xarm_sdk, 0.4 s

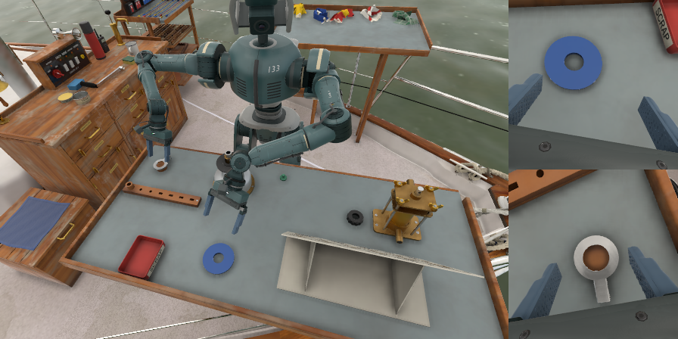R 361 -384 956, 41 -7 -91, -16 -99 0, 77. L 615 -5 994, 60 -22 -77, -34 -94 0, 110. Base. Camera 997 249 1724, -63 -21 -75, -26 96 -5
right.set_servo_cartesian([361.4, -384.1, 955.6, -179.9, -24.8, -9.4])
right.set_gripper_position(597)
left.set_servo_cartesian([615.2, -4.8, 993.8, -179.7, -39.7, -20.3])
left.set_gripper_position(850)
base.move(0.0, 0.0, 0.0)

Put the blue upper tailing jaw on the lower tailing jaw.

left.set_servo_cartesian([678.8, 5.4, 943.8, -179.7, -39.9, -20.3])
base.move(-0.1, 0.1, 0.0)
